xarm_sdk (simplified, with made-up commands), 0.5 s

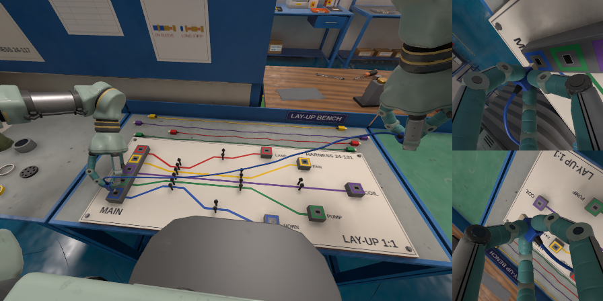R 368 -306 1119, 1 -49 -87, -1 87 -49, 10, tips 0 -8 144, 14 5 146, -15 5 146. L 328 372 899, -66 -2 -75, 75 -3 -66, 9, tips 0 8 143, 14 -4 145, -15 -5 145. Base. Camera 104 8 1340, 66 7 -75, 10 -99 0
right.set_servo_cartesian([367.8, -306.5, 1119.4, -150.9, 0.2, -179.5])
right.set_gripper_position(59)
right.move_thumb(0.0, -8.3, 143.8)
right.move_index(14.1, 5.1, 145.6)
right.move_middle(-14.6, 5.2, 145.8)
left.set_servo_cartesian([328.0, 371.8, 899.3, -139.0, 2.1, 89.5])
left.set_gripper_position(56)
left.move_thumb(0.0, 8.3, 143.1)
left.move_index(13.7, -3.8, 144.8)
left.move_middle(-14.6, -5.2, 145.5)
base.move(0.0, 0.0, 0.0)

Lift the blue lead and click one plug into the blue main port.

right.set_servo_cartesian([366.8, -285.3, 1121.5, -150.3, 0.2, -179.6])
right.set_gripper_position(3)
right.move_thumb(0.0, -4.0, 141.8)
right.move_index(-1.8, 0.2, 137.6)
right.move_middle(1.8, -0.7, 137.0)
left.set_servo_cartesian([325.3, 370.3, 886.6, -142.5, 1.8, 90.2])
left.set_gripper_position(0)
left.move_thumb(0.0, 0.9, 139.3)
left.move_index(-6.9, 3.0, 132.9)
left.move_middle(6.4, 2.9, 132.5)
base.move(0.0, -0.1, 0.0)
